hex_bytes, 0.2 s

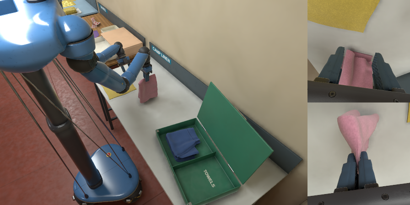R -90 890 1150, 0 100 0, -58 0 82, 9. L -255 970 1358, 32 83 -46, 83 0 56, 50. Base. Camera 1111, -3 70 71, 100 4 0

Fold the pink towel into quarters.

7F686B7BE800800800F3B84B7F68157FC7BA80576B800800800
